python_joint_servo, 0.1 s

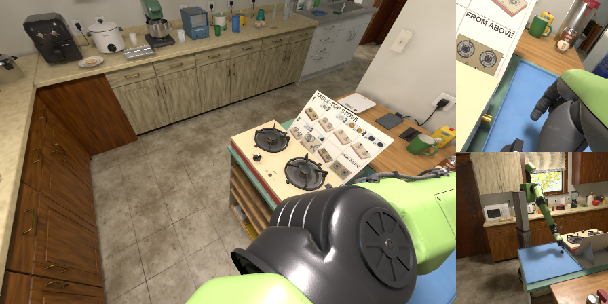R joints -64 58 83 -50 162, 5 -655 922, 9 -21 -97, -38 -91 16, 33, tips 15 13 124, 15 80 125, 6 43 74, -10 40 66. Torso joints 920. Base. Head -45 50. Camera 105 -55 1671, 46 -45 -77, -71 -71 0
arm.servo_j([-1.113, 1.016, 1.441, -0.867, 2.824])
arm.gripper.move(0.033)
arm.move_thumb(0.015, 0.013, 0.124)
arm.move_index(0.015, 0.080, 0.125)
arm.move_middle(0.006, 0.043, 0.074)
arm.move_ring(-0.010, 0.040, 0.066)
torso.move(0.920)
base.move(0.000, 0.000, 0.000)
head.move(-0.783, 0.871)

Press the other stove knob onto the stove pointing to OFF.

arm.servo_j([-1.101, 1.006, 1.408, -0.805, 2.805])
arm.move_ring(-0.010, 0.041, 0.066)
